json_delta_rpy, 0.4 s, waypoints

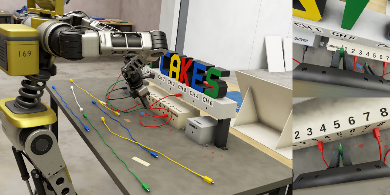R 498 -98 48, 49 -9 -87, -18 -98 0, 12. L 566 55 155, 50 -9 -86, -17 -99 0, 12. Base. Camera -433 -1202 557, 61 73 -31, 78 -62 8

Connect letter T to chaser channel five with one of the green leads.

{"right": {"position": {"x": 7.0, "y": -6.2, "z": -1.2}, "rotation": {"roll": 0.1, "pitch": 0.1, "yaw": -0.3}, "grip": 0.00}, "left": {"position": {"x": 8.4, "y": 3.3, "z": -1.6}, "rotation": {"roll": -0.1, "pitch": 0.4, "yaw": 0.2}, "grip": 0.00}, "base": {"forward": 0.0, "left": -0.1, "turn_left": 0.0}}
